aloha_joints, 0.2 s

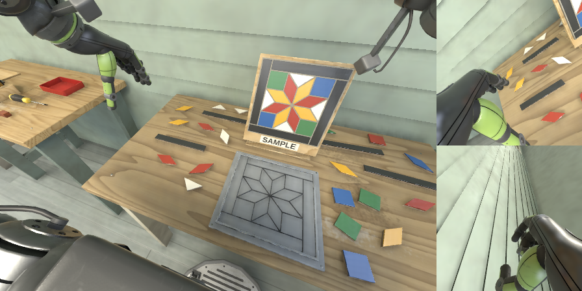R joints 123 40 -95 103 2 -18 23, 566 -17 506, 96 16 22, -20 96 19, 26, tips 16 18 106, 16 75 107, 7 43 74, -10 40 66, -22 39 60. L joints 15 112 18 122 105 -75 37, 363 339 281, 0 0 -100, -100 0 0, 96, tips 15 12 123, 21 -106 124, 4 -106 125, -13 -107 122, -28 -104 102. Torso joints 347. Base. Camera 96 28 475, 64 22 -73, 33 -94 0
[0.261, 1.957, 0.318, 2.125, 1.834, -1.308, 0.654, 1.00, 0.015, 0.012, 0.123, 0.021, -0.106, 0.124, 0.004, -0.106, 0.125, -0.013, -0.107, 0.122, -0.028, -0.104, 0.102, 2.138, 0.690, -1.660, 1.800, 0.044, -0.322, 0.399, 0.27, 0.016, 0.018, 0.106, 0.016, 0.075, 0.107, 0.007, 0.043, 0.074, -0.010, 0.040, 0.066, -0.022, 0.039, 0.060, 0.347, 0.000, 0.000, 0.000]

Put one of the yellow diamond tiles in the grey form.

[0.261, 1.957, 0.318, 2.125, 1.834, -1.308, 0.654, 1.00, 0.015, 0.012, 0.123, 0.021, -0.106, 0.124, 0.004, -0.106, 0.125, -0.013, -0.107, 0.122, -0.028, -0.104, 0.102, 2.156, 0.697, -1.691, 1.809, 0.106, -0.346, 0.420, 0.27, 0.016, 0.018, 0.107, 0.016, 0.075, 0.108, 0.007, 0.043, 0.074, -0.010, 0.040, 0.067, -0.021, 0.039, 0.059, 0.347, 0.000, 0.000, 0.000]
